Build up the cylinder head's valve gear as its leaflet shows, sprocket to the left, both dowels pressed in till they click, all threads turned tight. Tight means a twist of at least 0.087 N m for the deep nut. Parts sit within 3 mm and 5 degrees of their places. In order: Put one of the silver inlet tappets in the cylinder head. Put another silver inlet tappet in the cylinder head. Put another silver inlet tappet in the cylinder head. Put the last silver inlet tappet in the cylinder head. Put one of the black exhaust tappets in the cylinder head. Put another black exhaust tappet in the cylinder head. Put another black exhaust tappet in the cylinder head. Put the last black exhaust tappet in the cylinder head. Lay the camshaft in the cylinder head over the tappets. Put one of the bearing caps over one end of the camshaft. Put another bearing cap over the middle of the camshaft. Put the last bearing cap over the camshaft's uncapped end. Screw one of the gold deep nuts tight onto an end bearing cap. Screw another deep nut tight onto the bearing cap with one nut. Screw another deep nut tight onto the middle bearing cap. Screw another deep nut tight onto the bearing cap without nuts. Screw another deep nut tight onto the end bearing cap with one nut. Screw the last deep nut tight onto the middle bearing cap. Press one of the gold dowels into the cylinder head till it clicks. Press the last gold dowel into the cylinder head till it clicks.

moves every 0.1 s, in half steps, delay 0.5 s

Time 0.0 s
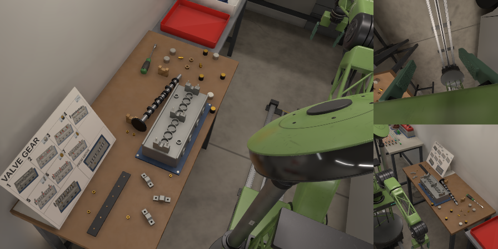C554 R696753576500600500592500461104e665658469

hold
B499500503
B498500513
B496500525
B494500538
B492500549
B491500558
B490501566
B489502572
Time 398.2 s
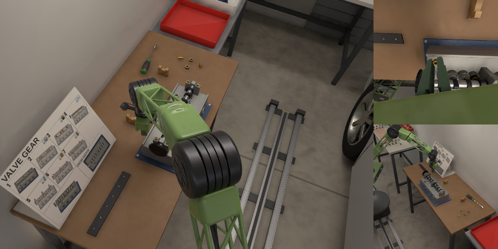C554 R488769439500600499498501600009e526655344

R549496554500444500500
R542498548502452501500
R530502536502462501500
R522506524501474498500
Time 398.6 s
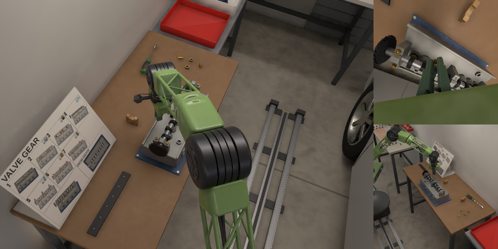C554 R501763453500600500450500586009e533659351

R511508511501488498500
R505508504500496500500
hold
hold
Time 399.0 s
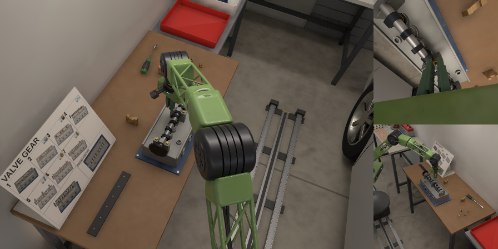C554 R511762464499600500420500559009e538665358

hold
hold
hold
R497510500
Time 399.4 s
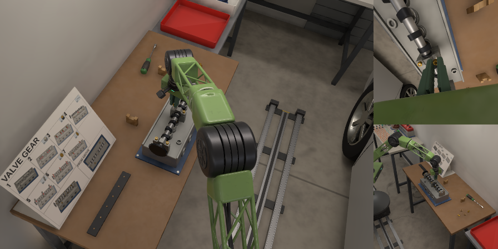C554 R513763467500600500415500552009e539666359

R496518502
R496518502
R500512500
R500508500
R500510500
hold
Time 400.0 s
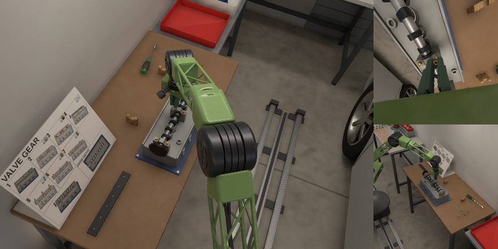C554 R513765467500600500415500552009e538667360

hold
R498504499500534500500
R498504499500570500500
R498504499500582500500
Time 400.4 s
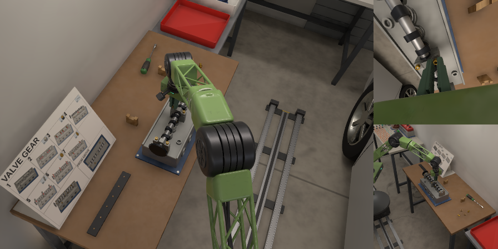C554 R513767467500600500415500552009e538668360

R498504499500582500500
R498504499500584500500
R498504499500584500500
R498504499500584500500
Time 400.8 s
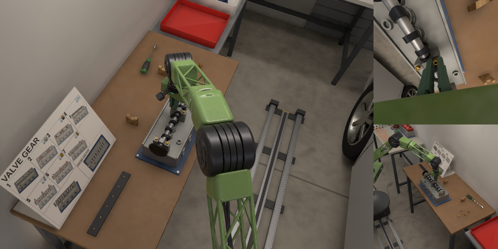C554 R513767467500600500425500566009e538667360

R498504499500584500500
R498504499499584502500
R498504499499584502500
R498504499498584499500
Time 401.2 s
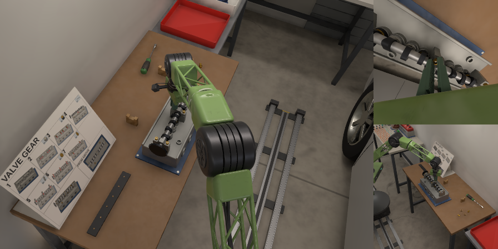C554 R513767467500600500478500597009e538667360

R498504499498584499500
R498504499499584502500
R498504499499584502500
R498502499500584500500
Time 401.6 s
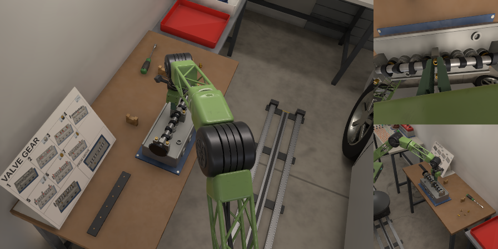C554 R513767467500600500539500592009e538667360

R497502500500584500500
R498502499500584500500
R498502499500584500500
R498502499500584500500
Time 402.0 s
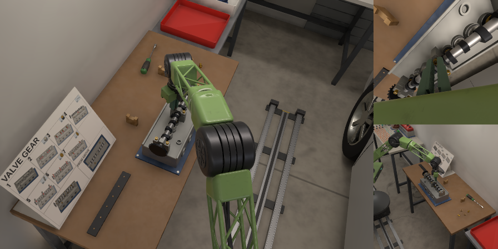C554 R513767467500600500586500552009e538667360

R498502499500584500500
R497502500500584500500
R498502499500584500500
R498502499500584500500
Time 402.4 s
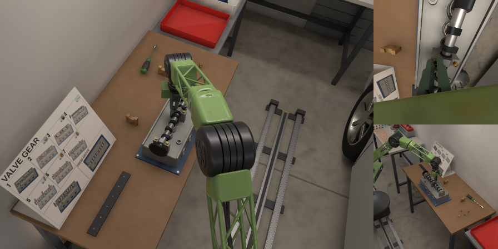C554 R513767467500600500600500492009e538667360

R498502499500584500500
R498502499500584500500
R498502499500584500500
R498502499500582500500
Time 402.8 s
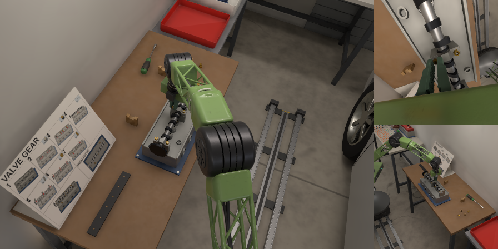C554 R513767467500600500571500429009e538667360

R498502499500582500500
R498502499500584500500
R498502499500584500500
R498502499500584500500
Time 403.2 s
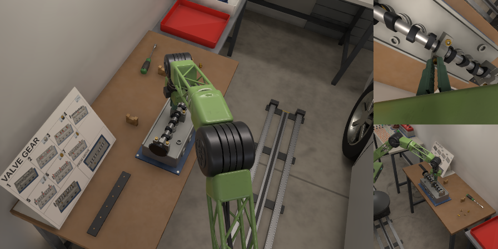C554 R513767467500600500523500403009e538668360

R498502499500584500500
R498502499500584500500
R498502499500574500510
R498500499500542500508
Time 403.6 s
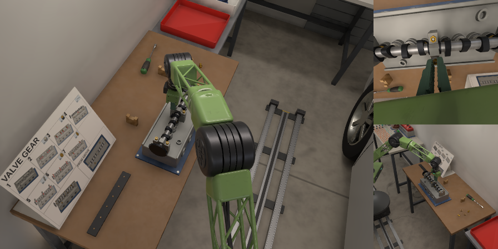C554 R513767467500600500462500407009e538668360

R498498499500514500500
R500500500
hold
hold
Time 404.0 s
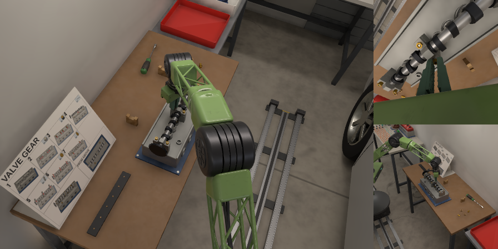C554 R513767467500600500416500446009e538668360

hold
hold
R502494501
R503488502500494500500
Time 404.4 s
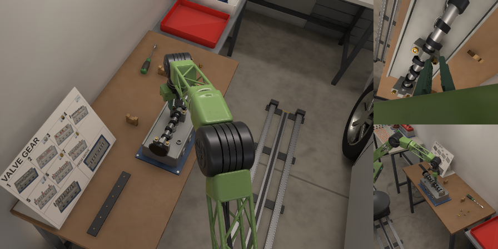C554 R512767467500600500410500457017e538668360

R503490502500466500500
R502496501500436500500
R500500500500420500483
R500500500500418500500
R500502500500418500500
R500502500500418500500
R500500500500418500500
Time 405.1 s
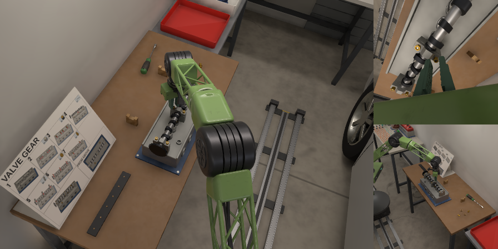C554 R513765467500600500419500442017e538667360

R500500500500418500500
R500500500500418500500
R500500500500418500500
R498500499500418500500
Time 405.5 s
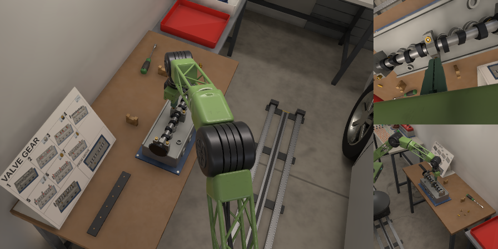C554 R513766467500600500468500405000e538667360

R500502500500420500500
R500500500500420500500
R500500500500418500500
R500500500500418500500
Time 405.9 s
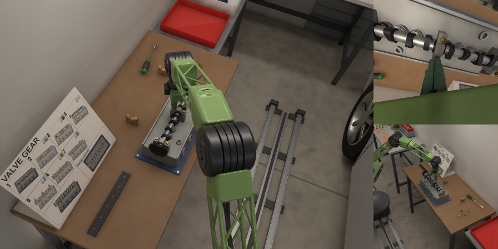C554 R513766467500600500529500404000e538667360

R500502500498418499500
R500502500498418499500
R500500500500418500500
R500498500500418500500
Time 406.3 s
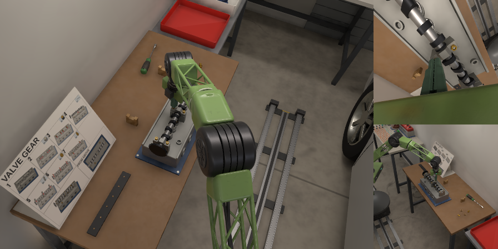C554 R513766467500600500579500439000e538667360

R500500500500418500500
R500502500500418500500
R501500498500418500500
R500500500500418500500
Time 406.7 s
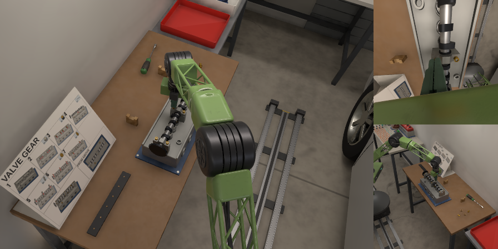C554 R513766467500600500600500496000e538667360

R500500500500418500500
R500502500500418500500
R500500500500418500500
R500500500500420500500
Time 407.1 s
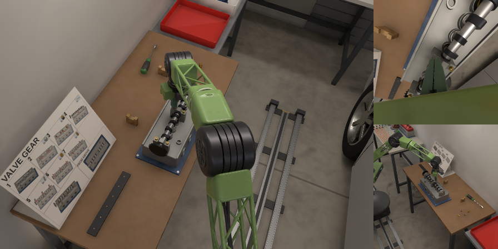C554 R513766467500600500584500555000e538667360

R500500500500420500500
R500500500500418500500
R500502500500418500500
R500500500500418500500
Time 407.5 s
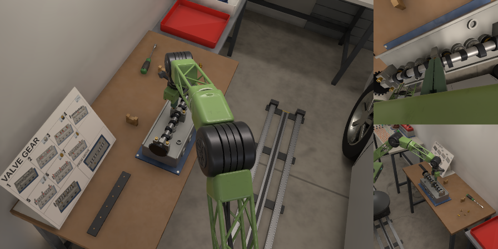C554 R513766467500600500536500593000e538667360

R500500500500418500500
R500500500500418500500
R500502500500418500500
R500502500500418500500
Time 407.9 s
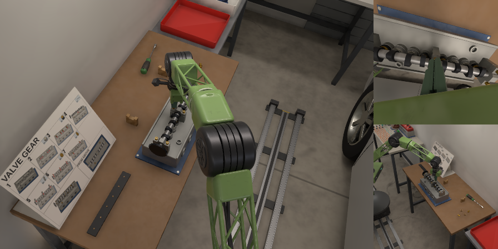C554 R513766467500600500475500597000e538667360

R500500500500418500500
R500500500500418500500
R500502500500428500500
R500506500500460500500
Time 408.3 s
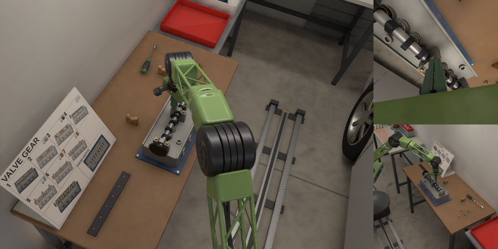C554 R513766467500600500424500565000e538667360

R500508500500498500500
R500508500500540500500
R500506500500570500500
R500506500500582500500
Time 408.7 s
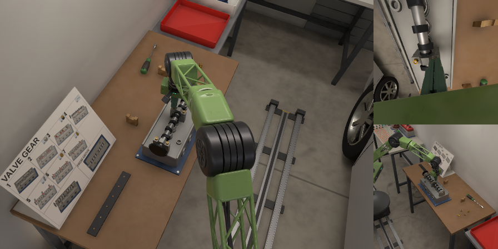C554 R513766467500600500400500509000e538668360

R500506500500584500500
R499506502500584500500
R499508502500584500500
R499508502500584500500
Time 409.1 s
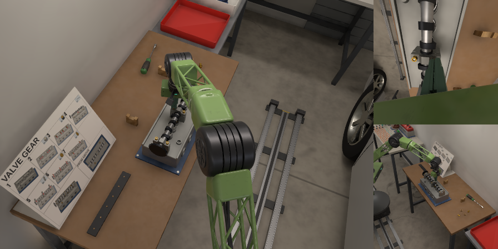C554 R513767467500600500402500518000e538668360

R499508502500584500500
R499508502500584500500
R499510502500584500500
R499510502500584500500
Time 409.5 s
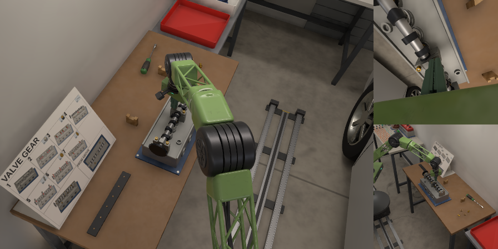C554 R513767467500600500430500571000e538668360

R499510502500582500500
R498510503500582500500
R498510503500584500500
R498510503500584500500
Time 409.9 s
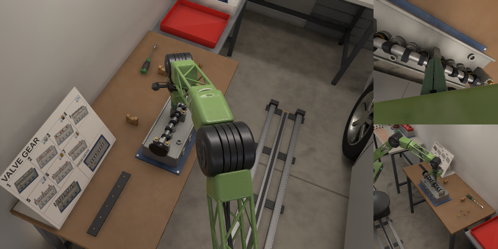C554 R513767467500600500485500599000e538668360

R499510502500584500500
R500510503500584500500
R500510503500584500500
R500510503500584500500
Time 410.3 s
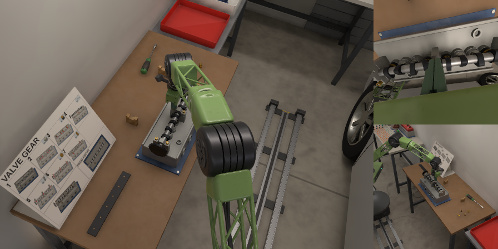C554 R513767467500600500545500590000e538668360

R500510503500584500500
R500510503500584500500
R500510503500584500500
R500510503500584500500
